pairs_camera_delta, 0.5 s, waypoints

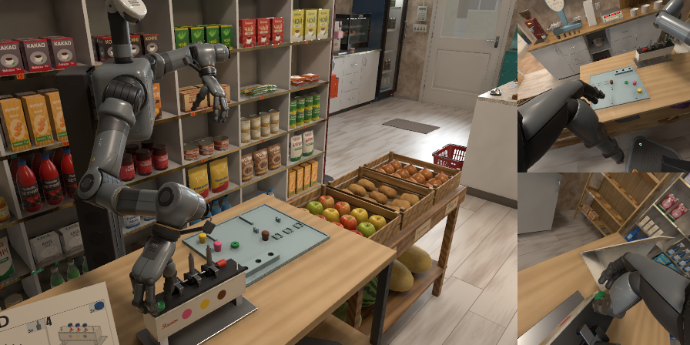R -214 279 889, 1 92 39, -48 35 -81, 31, tips 17 22 124, 26 69 125, 6 70 124, -13 40 67. L -193 -216 1502, -34 92 21, -80 -40 45, 96, tips 17 13 122, 29 -106 123, 6 -107 125, -18 -107 121. Base. Camera 1616, 0 -92 -40

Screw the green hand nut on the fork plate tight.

R: position x=+2 y=-9 z=-3 rotation rx=+0.3 ry=-0.2 rz=-0.1 grip=-2 thumb thumb_x=+0 thumb_y=+1 thumb_z=+0 index index_x=+0 index_y=+0 index_z=+0 middle middle_x=+0 middle_y=+0 middle_z=+0 ring ring_x=+0 ring_y=+0 ring_z=+0 | L: position x=+0 y=+0 z=+0 | base forward=+0 left=+0 turn_left=+0.0
